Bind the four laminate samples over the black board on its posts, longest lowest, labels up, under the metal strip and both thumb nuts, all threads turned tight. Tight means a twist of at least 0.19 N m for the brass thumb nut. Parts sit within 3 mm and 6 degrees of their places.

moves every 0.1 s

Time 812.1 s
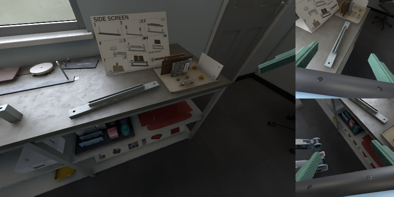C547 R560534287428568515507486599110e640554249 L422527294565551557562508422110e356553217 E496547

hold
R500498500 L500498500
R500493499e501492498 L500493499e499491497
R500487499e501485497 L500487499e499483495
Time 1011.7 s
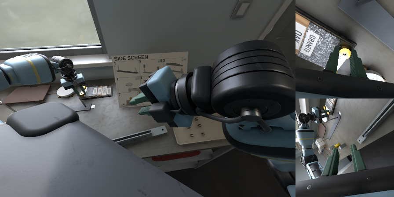C549 R493556293433566534558575468026e585571261 L394629372500600500408500460023e373549302 E529549

L500500500500550501500
L500500500500532501500
hold
hold
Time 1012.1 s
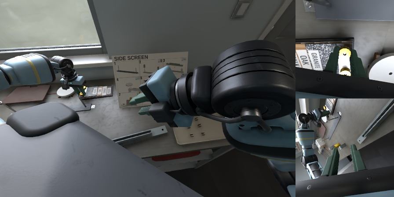C549 R493556293433566534558575468026e585571261 L394629372500600500400500507023e373549302 E529549

L500500500500500500500
hold
hold
L500500500500500500511
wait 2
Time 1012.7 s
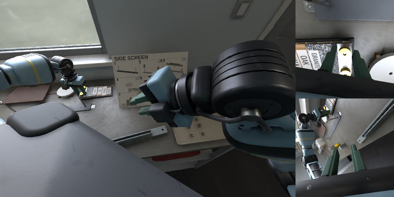C549 R493556293433566534558575468026e585571261 L394629372500600500400500507034e373549302 E529549

hold
L500500500500496500500
L500500500500477500500
L500500500500457500500
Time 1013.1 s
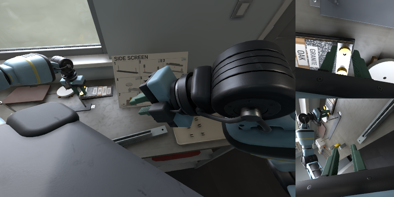C549 R493556293433566534558575468026e585571261 L394629372500600500401500484034e373549302 E529549

L500500500500448500500
L500500500500447500500
L500500500500446499500
L500500500500446499500
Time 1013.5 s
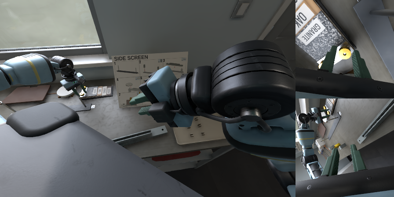C549 R493556293433566534558575468026e585571261 L394629372500600500443500418034e373549302 E529549

L500500500500446500500
L500500500500446500500
L500500500500446500500
L500500500500446499500
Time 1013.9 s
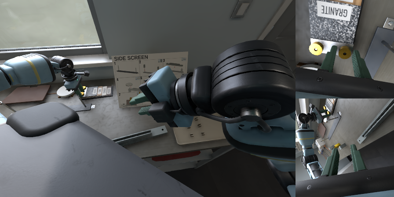C549 R493556293433566534558575468026e585571261 L394629372500600500521500402034e373549302 E529549

L500500500500446499500
L500500500500446500500
L500500500500446500500
L500500500500446500500
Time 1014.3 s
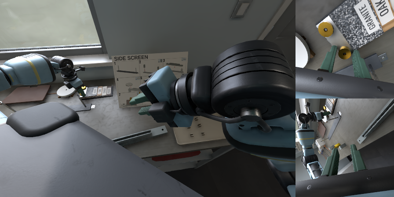C549 R493556293433566534558575468026e585571261 L394629372500600500586500448034e373550302 E529549

L500500500500446500500
L500500500500446500500e500496501
L500500500500447500500
L500499501501446499500
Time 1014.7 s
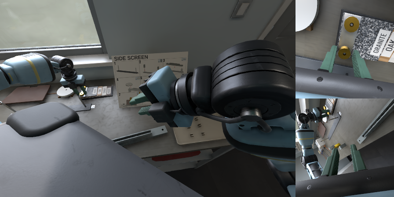C549 R493556293433566534558575468026e585571261 L394629372500600500596500526034e373549302 E529549

L500501499500446500500
L500500500500446500500
L500500500500446499500
L500500500500446499500
